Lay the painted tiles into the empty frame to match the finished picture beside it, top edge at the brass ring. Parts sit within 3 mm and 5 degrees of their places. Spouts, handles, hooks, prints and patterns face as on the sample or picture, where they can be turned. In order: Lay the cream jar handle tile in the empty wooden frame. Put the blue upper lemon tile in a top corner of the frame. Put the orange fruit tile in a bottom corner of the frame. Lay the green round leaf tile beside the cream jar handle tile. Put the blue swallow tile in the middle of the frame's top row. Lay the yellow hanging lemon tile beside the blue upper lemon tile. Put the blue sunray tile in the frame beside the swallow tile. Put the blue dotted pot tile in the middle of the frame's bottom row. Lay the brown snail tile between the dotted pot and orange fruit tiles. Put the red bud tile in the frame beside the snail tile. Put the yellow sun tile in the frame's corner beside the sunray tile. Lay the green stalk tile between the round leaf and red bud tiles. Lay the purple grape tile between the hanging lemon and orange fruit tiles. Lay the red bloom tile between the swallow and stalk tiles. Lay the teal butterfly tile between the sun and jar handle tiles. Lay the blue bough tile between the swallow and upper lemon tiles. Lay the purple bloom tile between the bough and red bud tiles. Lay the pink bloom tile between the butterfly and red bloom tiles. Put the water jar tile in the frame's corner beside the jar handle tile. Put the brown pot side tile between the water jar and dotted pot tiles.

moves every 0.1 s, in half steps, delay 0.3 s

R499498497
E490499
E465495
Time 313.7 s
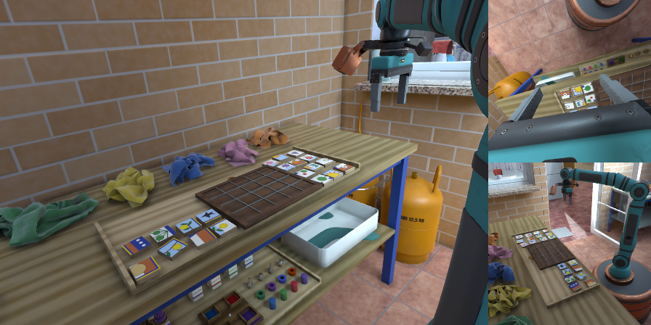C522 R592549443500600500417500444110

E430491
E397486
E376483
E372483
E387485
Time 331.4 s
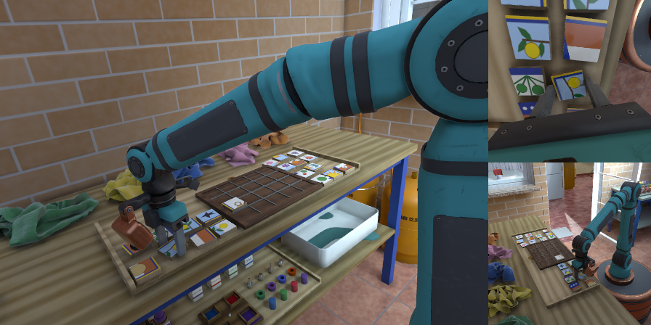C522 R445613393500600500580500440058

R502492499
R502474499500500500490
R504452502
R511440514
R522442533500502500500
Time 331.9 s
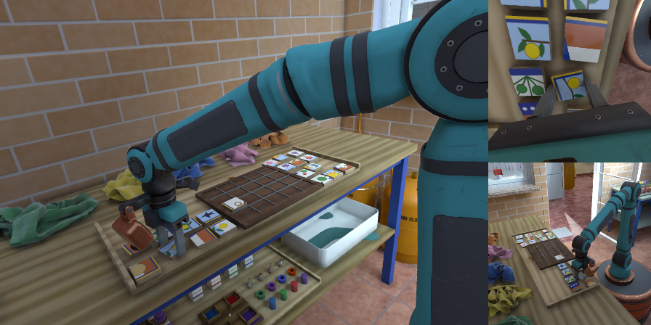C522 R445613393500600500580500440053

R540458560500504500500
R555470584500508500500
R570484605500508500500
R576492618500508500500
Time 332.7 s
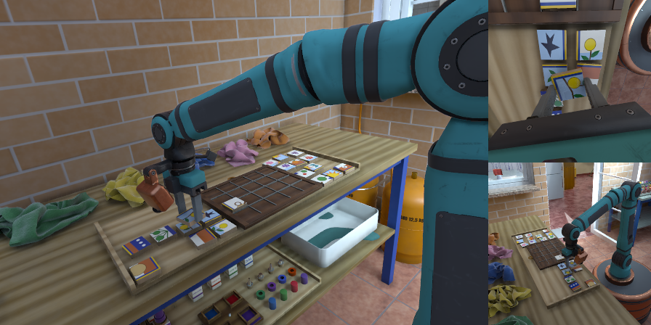C522 R455601409500600499578500437053

R583498627501508499500
R582498628501510499500
R582498629503510500500
R581498628503510500500
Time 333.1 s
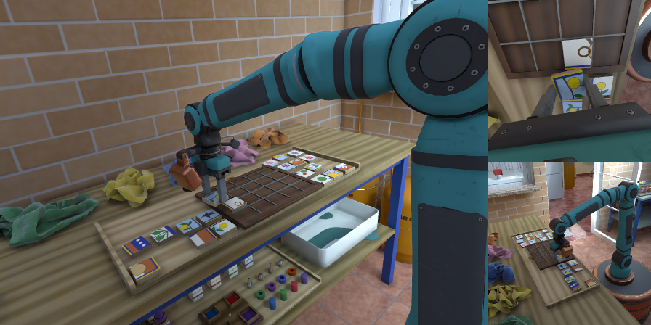C522 R471601434500600499574500433053

R582498627503508500500
R582498628501508499500
R582498628501508499500
R579500626501510499500
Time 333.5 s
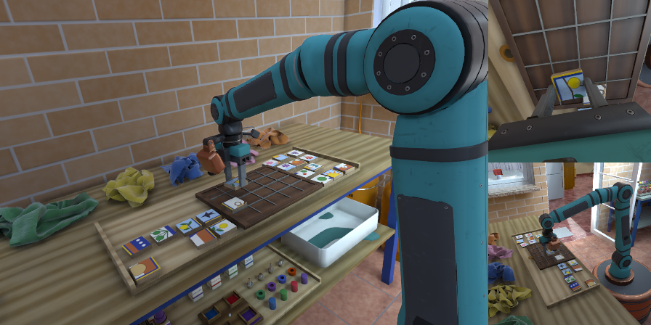C522 R485601456499600499570500428053

R572506614501508499500
R563514598501508499500
R547520574
R534524552501504498500
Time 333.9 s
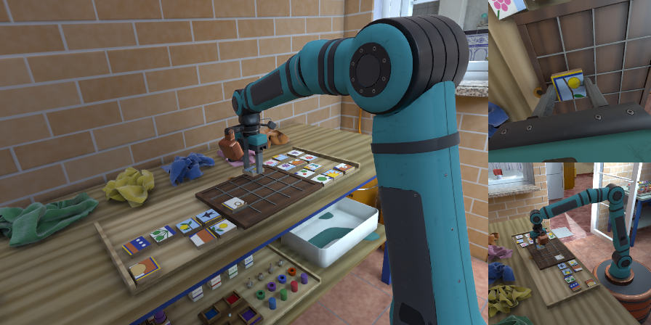C522 R499601478499600499566500425053

R517516527
hold
hold
R500496497
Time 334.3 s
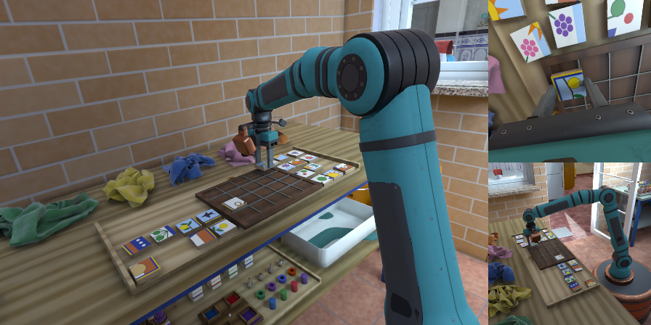C522 R508604492499600499564500423053

hold
hold
R498502499
R498508499
R498514496
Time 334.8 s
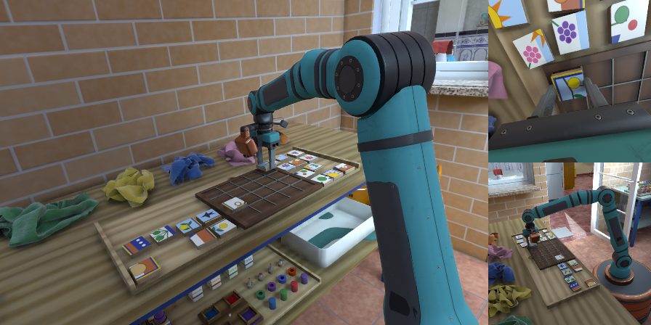C522 R509606495500600500563500422053

R500514497
R500512497
R500510497
R500506497
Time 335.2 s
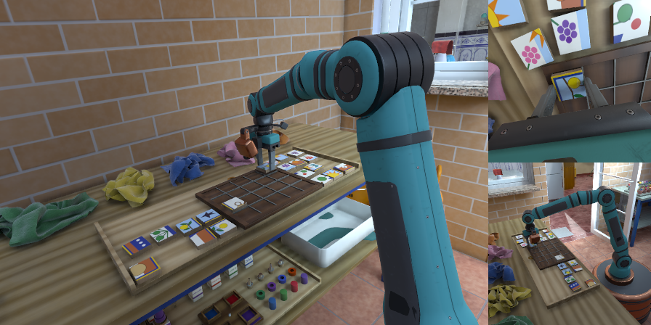C522 R509608495500600500563500422053

R500502497
hold
hold
R498498499500500500510
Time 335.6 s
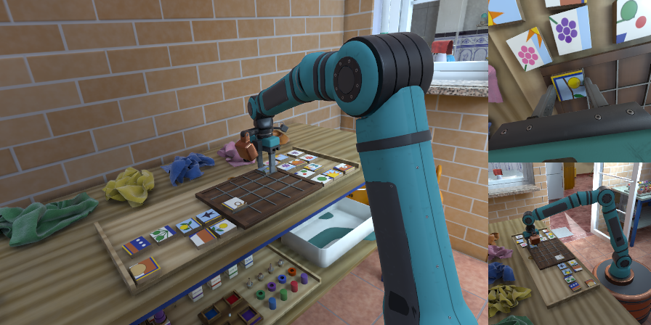C522 R509610495500600500563500422053

R500498497500500500505
hold
R500498497
R501490498
R500476500
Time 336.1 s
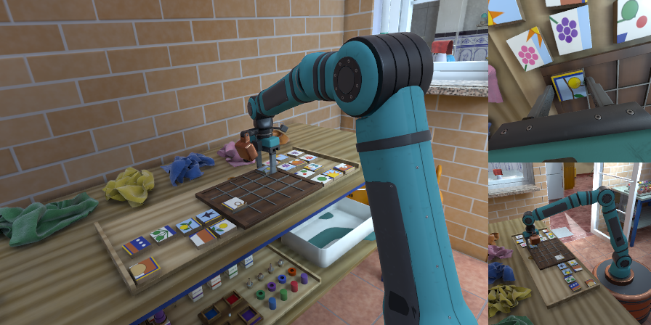C522 R509610495500600500563500422058

R509464502
R521462509500502500500
R542470521500506500500
R565480534500508500500
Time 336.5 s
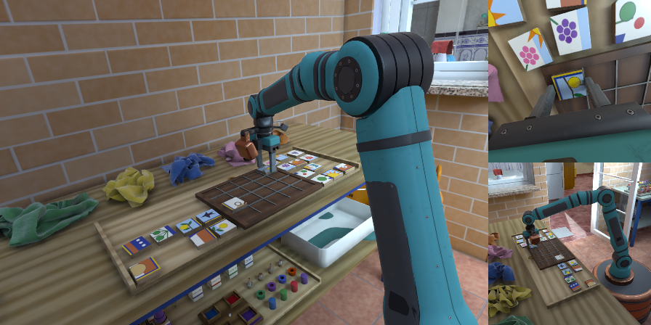C522 R509608495500600500563500422058

R586488546500512500500
R603494554500512500500
R604502555501514498500
R597508550501512498500
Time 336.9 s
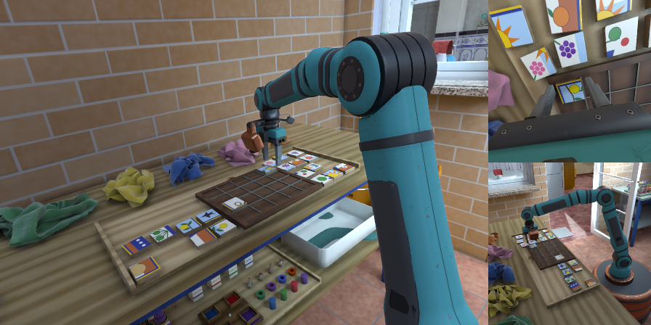C522 R515604498500600500561500421058

R578518539501510498500
R558524528500508500500
R536520518
R516512508
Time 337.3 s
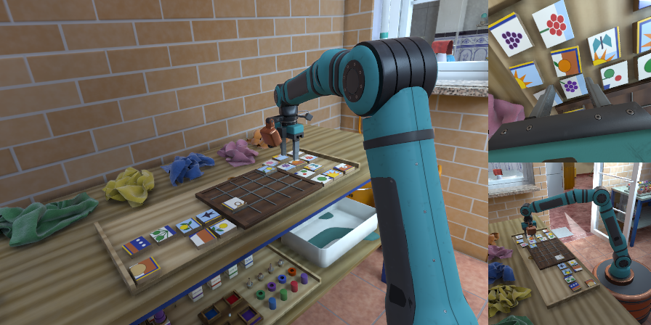C522 R535604509500600499554500416058

hold
hold
hold
hold
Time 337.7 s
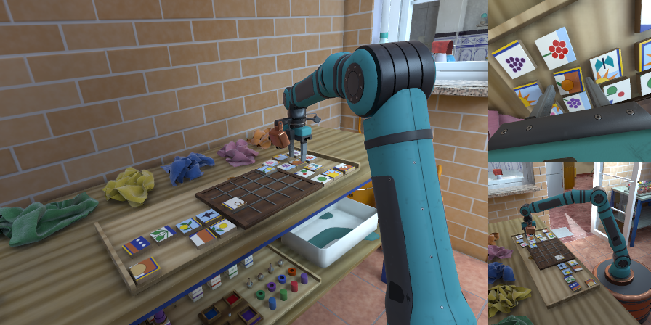C522 R541608512499600499552500414058

hold
hold
R498496496
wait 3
R501508498
R502520497
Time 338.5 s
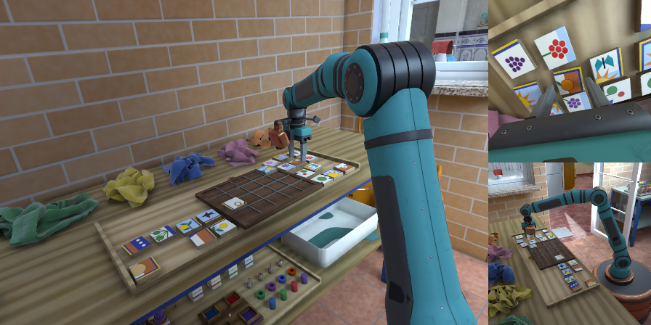C522 R541608512500600499552500414058

R500524496
R499520497
R499512497
hold
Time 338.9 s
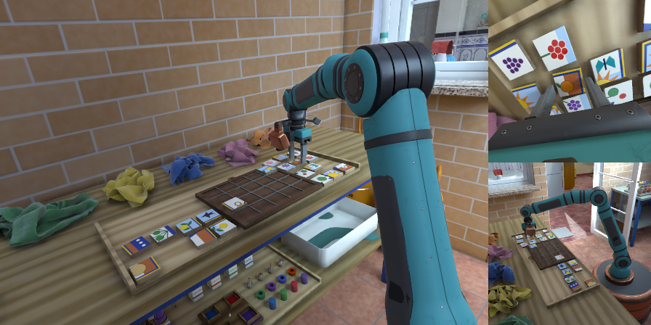C522 R541610512500600499552500414058

hold
R499496497503500499488
hold
hold
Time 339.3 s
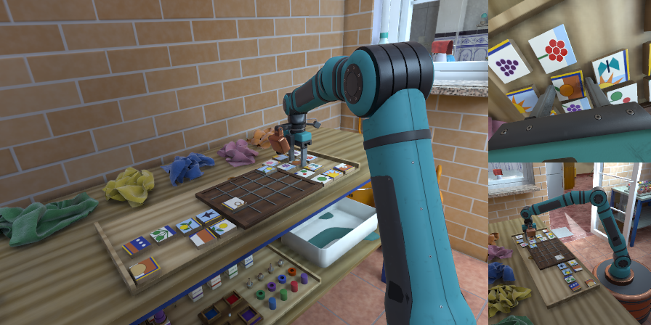C522 R541613512500600499552500414058

R499498497500500500500
R498494499
R499474497
R500452496500500500490
R500438481
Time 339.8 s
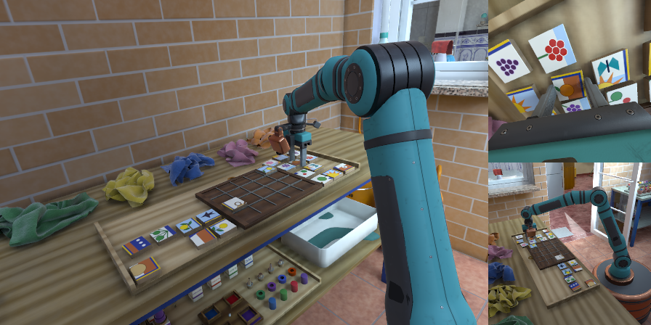C522 R541613512500600500552500414053

R498442461500498500500
R493456430500494500500
R491468403500492500500
R491482379500490500500
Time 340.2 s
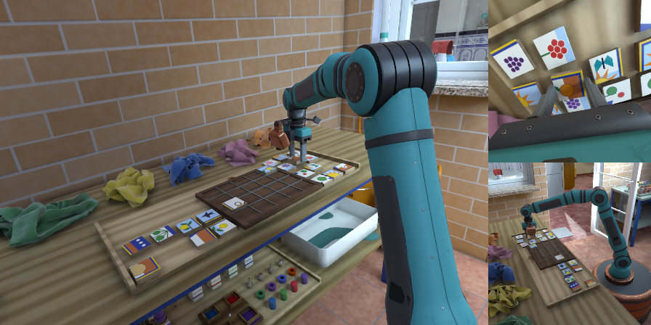C522 R541607511500600500552500414053

R489490365500490500500
R488496358500490500500
R488500358500490500500
R491506371497490500500
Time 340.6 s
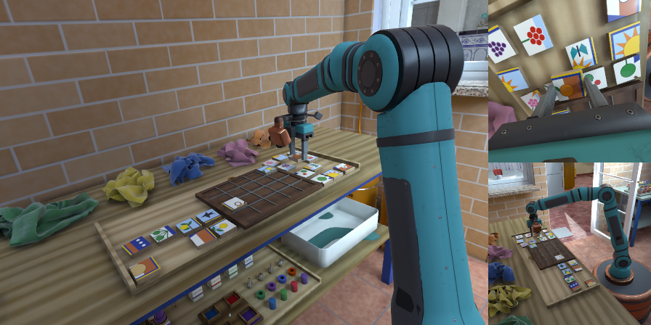C522 R540601497500600500555500417053

R491512387497492500500
R494518415497494500500
R495522441500496500500
R499514466
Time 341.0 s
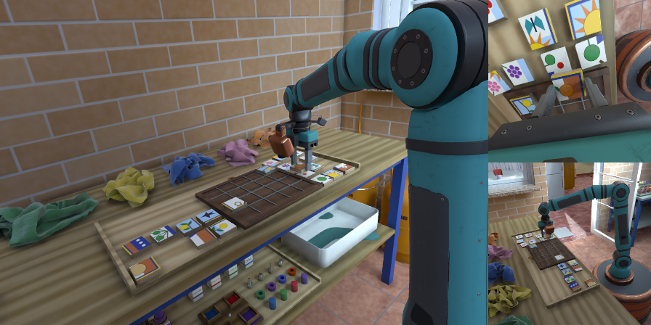C522 R538602476500600501560501420053

hold
R499498494
hold
hold
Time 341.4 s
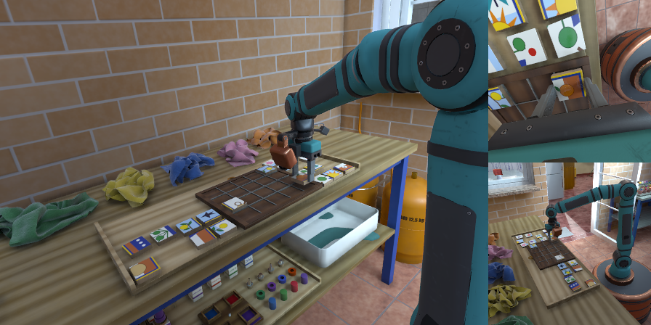C522 R537606461500600500563500422053

R500502497
R500506497
R500512497
R498512499
R498512499
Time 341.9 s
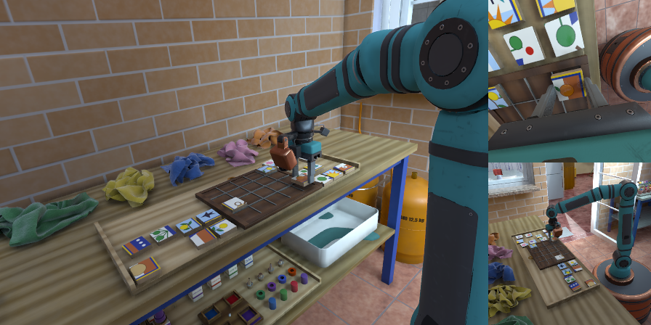C522 R537606460500600500563500422053

R500510497
R500506497
hold
hold
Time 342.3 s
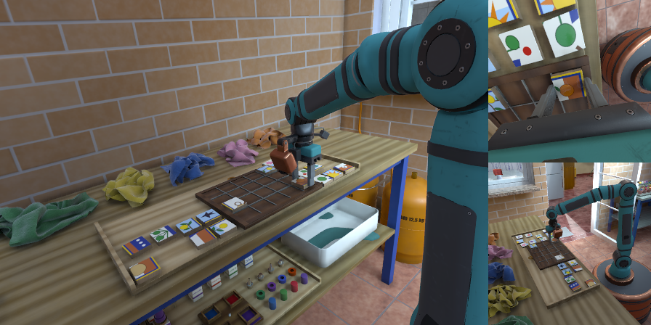C522 R537608460500600500563500422053

hold
R501498498500500500510
R501498498500500500505
hold
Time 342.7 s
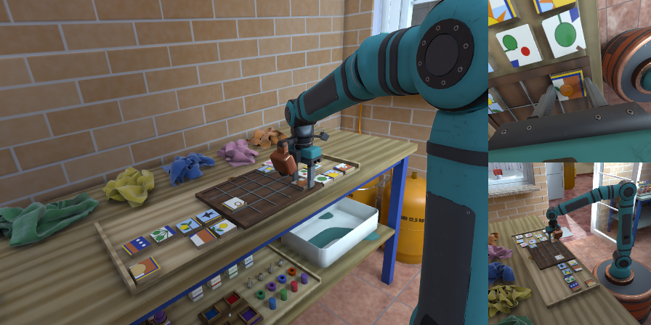C522 R537610460500600500563500422053

R500498497
R500490497
R498476496
R504466501
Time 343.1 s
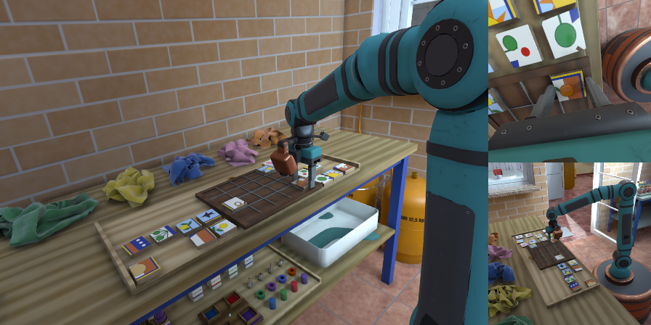C522 R537610460500600500563500422058

R515464507500498500500
R535472520500496500500
R554480531500494500500
R568494538500492500500
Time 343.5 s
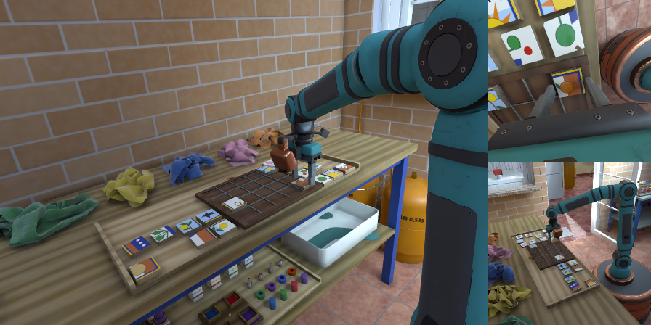C522 R537606460500600500563500422058

R569506539500492500500
R561518534500492500500
R547524526501494499500
R530520514
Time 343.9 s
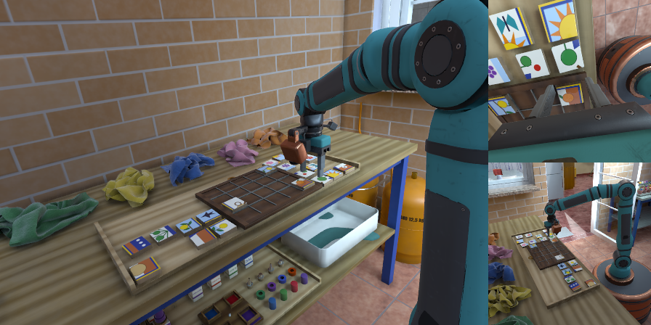C522 R545603465500600500565500424058

R514512505501498499500
hold
hold
hold
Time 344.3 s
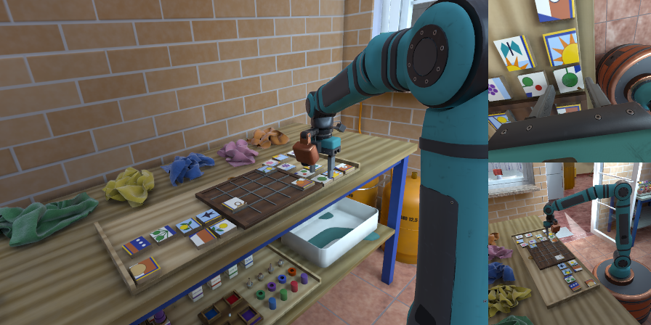C522 R554607470500600500568500427058

R500508497
R500520497
R500526497
R499520499
R499510499
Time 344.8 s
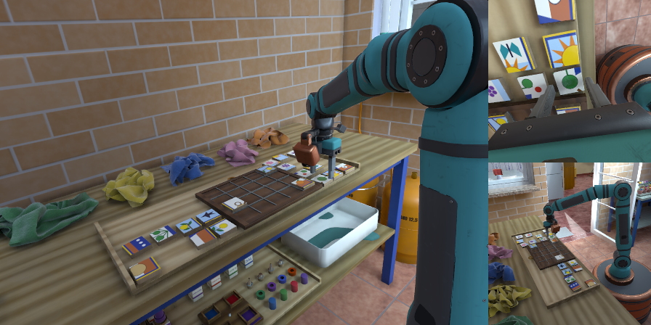C522 R554608471500600500569500427058

R499504499
hold
R500500497500500500488
R500498497
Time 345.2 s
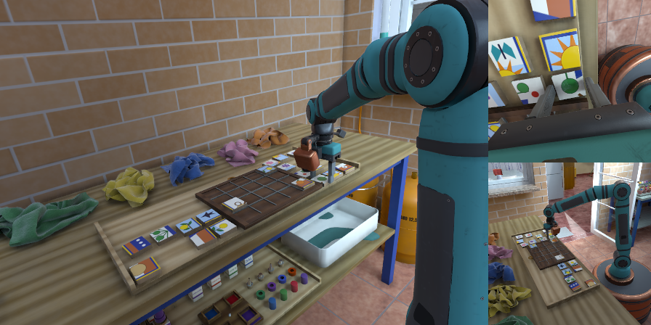C522 R554612471500600500569500427058

hold
hold
R500494497
R500474497500500500490
